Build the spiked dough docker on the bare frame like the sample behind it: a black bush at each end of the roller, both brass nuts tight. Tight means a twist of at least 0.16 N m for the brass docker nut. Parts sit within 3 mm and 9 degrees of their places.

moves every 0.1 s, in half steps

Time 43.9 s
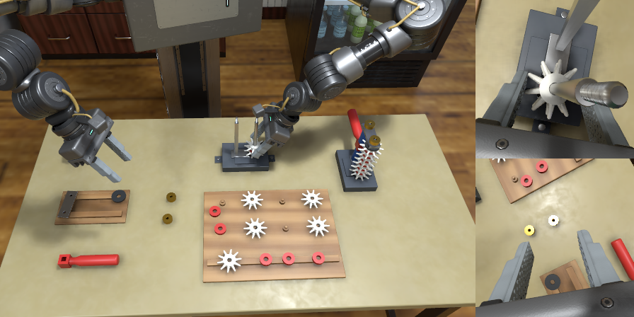C553 R440670372549587489477500403047e348603401 L513713423450586499497500600056e600624442

L500508500500500500510
hold
hold
L500498500
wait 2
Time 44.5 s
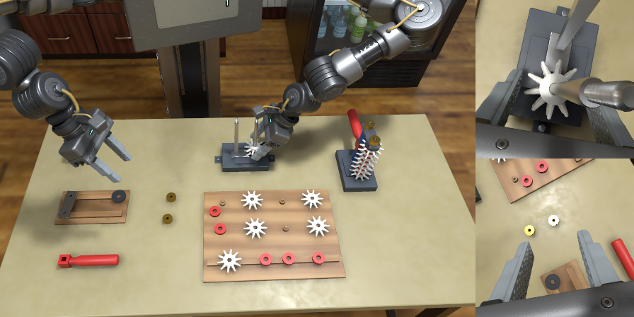C553 R439670372549587489477500403047e348603401 L513714423450586499497500600066e600625442

hold
L500474500
L500446500
L499412498
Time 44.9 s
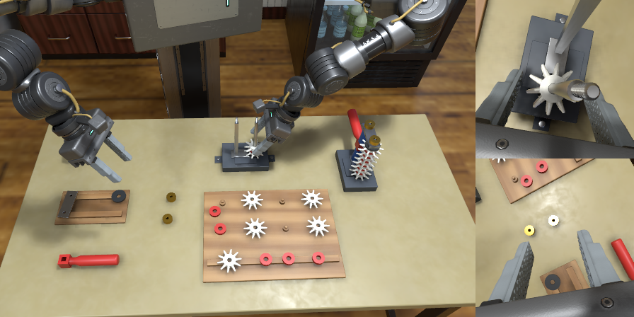C553 R440670372549587489477500403047e348603401 L513707423450586499497500600066e601621443

L497394495500502500500e502416506
L492384489e493404505
L488386479500504500477
L478394462
